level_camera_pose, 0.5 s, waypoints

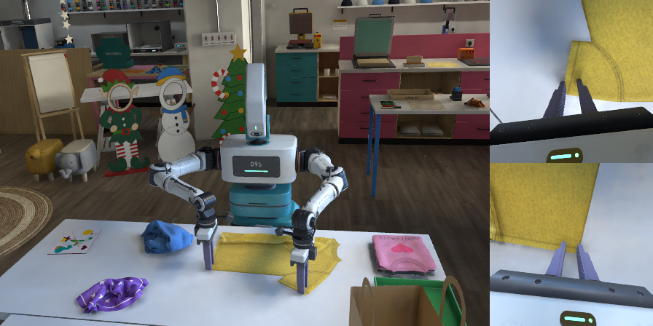R -172 950 1456, -1 100 0, -17 0 -99, 25. L 157 950 1296, 0 100 1, 39 -1 92, 26. Base. Camera 1725, -1 35 94, 100 4 0
R457737614499600500483500401025 L539738574500600501539499592026 B500500500

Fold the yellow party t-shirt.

R457739614500600500483500401022 L539739574501600501539499592022
